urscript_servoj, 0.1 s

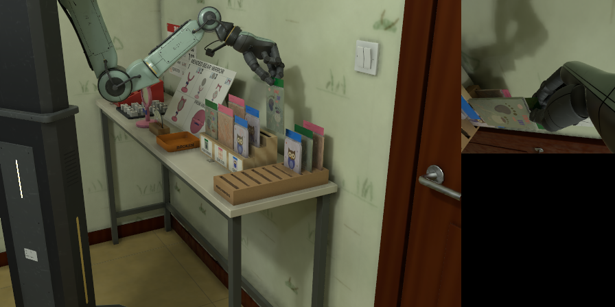R joints 51 9 119 -16 -74 -36, 377 -497 1155, -28 -59 -76, 85 -52 9, 0, tips 20 50 148, 30 64 150, 9 64 149, -13 51 68. Torso joints 832. Base. Camera -1076 -1073 1472, 84 42 -34, 44 -90 -1
servoj([0.8955, 0.1655, 2.0687, -0.2799, -1.2859, -0.6213])
rq_move(255)
set_thumb([0.020, 0.050, 0.148])
set_index([0.030, 0.064, 0.150])
set_middle([0.009, 0.064, 0.149])
set_ring([-0.013, 0.051, 0.068])
set_torso([0.832])
set_base([0.000, 0.000, 0.0000])

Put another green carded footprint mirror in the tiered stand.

servoj([0.7543, 0.1737, 2.1169, -0.3685, -1.3871, -0.5304])
set_thumb([0.024, 0.079, 0.134])
set_index([0.028, 0.050, 0.143])
set_middle([0.007, 0.051, 0.142])
